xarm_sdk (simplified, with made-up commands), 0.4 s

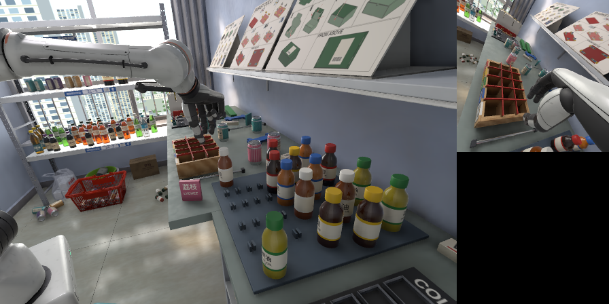R 660 -53 994, 16 11 -98, 80 56 19, 40, tips 21 36 177, 34 97 178, 8 97 178, -14 57 94, -31 55 85. Base. Camera 291 -667 1219, 55 74 -39, 78 -63 -8
arm.set_servo_cartesian([660.0, -52.7, 994.1, 168.8, 0.3, 124.9])
arm.set_gripper_position(248)
arm.move_thumb(21.0, 35.9, 176.6)
arm.move_index(33.8, 96.7, 177.7)
arm.move_middle(8.4, 97.1, 177.8)
arm.move_ring(-13.8, 56.8, 93.9)
arm.move_little(-30.6, 55.2, 84.7)
base.move(0.0, 0.0, 0.0)

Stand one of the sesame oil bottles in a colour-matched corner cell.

arm.set_servo_cartesian([657.3, -71.8, 999.3, 167.9, 0.7, 108.6])
arm.set_gripper_position(247)
arm.move_thumb(21.1, 35.6, 176.6)
arm.move_middle(8.4, 97.2, 177.8)
arm.move_ring(-13.8, 57.3, 93.5)
arm.move_little(-30.4, 55.7, 84.2)
